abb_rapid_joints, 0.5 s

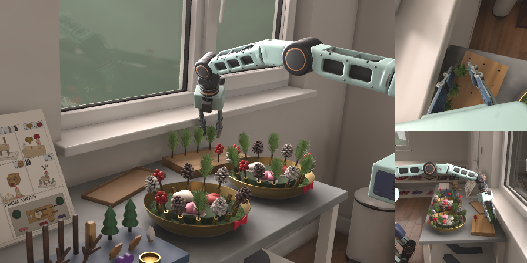R joints -1 79 -8 30 -20 59 70, 798 -122 101, 23 -41 -88, -87 -49 -1, 38. Torso joints 352. Base. Camera -306 1209 596, 63 -72 -28, -74 -67 6
MoveAbsJ [-1.3,78.5,-7.5,29.9,-19.8,59.0,70.1], vmax, fine, tool0;
g_MoveTo 37.5;
Set_torso [352.1];
Set_base [0.0,0.0,0.0];

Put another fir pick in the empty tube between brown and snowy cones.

MoveAbsJ [-1.4,73.8,-7.4,32.4,-19.5,60.8,68.3], vmax, fine, tool0;
g_MoveTo 34.6;
Set_base [-0.1,0.0,0.0];
